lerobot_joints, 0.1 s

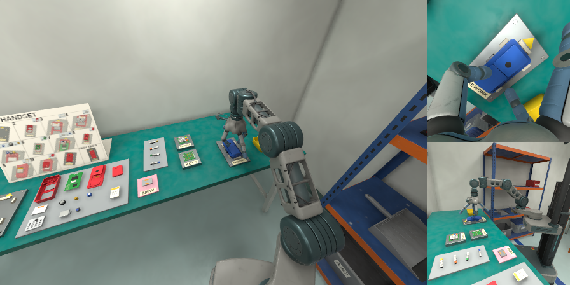R joints 17 -44 45 53 0 82 86, 662 186 77, 0 0 -100, 51 -86 0, 42, tips 0 -30 157, 124 0 138, 0 30 157, -124 0 138. Torso joints 470. Camera 22 178 649, 73 13 -67, 18 -98 0
{"j1.pos": 16.5, "j2.pos": -44.4, "j3.pos": 45.1, "j4.pos": 52.7, "j5.pos": 0.5, "j6.pos": 82.0, "j7.pos": 86.4, "grip.pos": 26, "thumb_x.pos": 0.0, "thumb_y.pos": -30.4, "thumb_z.pos": 157.4, "index_x.pos": 123.7, "index_y.pos": 0.0, "index_z.pos": 138.1, "middle_x.pos": 0.0, "middle_y.pos": 30.3, "middle_z.pos": 157.3, "ring_x.pos": -123.8, "ring_y.pos": 0.0, "ring_z.pos": 138.4, "t1.pos": 470.2}

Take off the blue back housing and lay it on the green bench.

{"j1.pos": 16.3, "j2.pos": -43.6, "j3.pos": 45.4, "j4.pos": 52.5, "j5.pos": -1.8, "j6.pos": 82.1, "j7.pos": 88.7, "grip.pos": 26, "thumb_x.pos": 0.0, "thumb_y.pos": -30.5, "thumb_z.pos": 157.4, "index_x.pos": 124.0, "index_y.pos": 0.0, "index_z.pos": 137.7, "middle_x.pos": 0.0, "middle_y.pos": 29.8, "middle_z.pos": 157.3, "ring_x.pos": -124.5, "ring_y.pos": 0.0, "ring_z.pos": 138.5, "t1.pos": 470.2}
